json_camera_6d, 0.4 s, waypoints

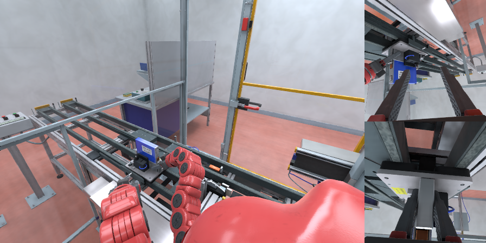R -143 244 871, -63 38 68, -57 38 -73, 25. L -201 233 582, -29 18 94, -94 16 -31, 58. Head -55 27. Camera 706, 0 -89 -46
{"right": {"position": [-0.143, 0.244, 0.871], "rotation": [0.536, 0.844, 0.018, -0.566, 0.375, -0.734], "gripper": 0.025}, "left": {"position": [-0.201, 0.233, 0.582], "rotation": [0.205, 0.971, -0.122, -0.936, 0.159, -0.314], "gripper": 0.058}, "head": [-0.961, 0.471]}

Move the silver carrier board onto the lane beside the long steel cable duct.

{"right": {"position": [-0.169, 0.236, 0.887], "rotation": [0.533, 0.846, 0.020, -0.574, 0.378, -0.727], "gripper": 0.000}, "left": {"position": [-0.201, 0.233, 0.583], "rotation": [0.206, 0.971, -0.123, -0.936, 0.158, -0.314], "gripper": 0.058}, "head": [-0.959, 0.474]}
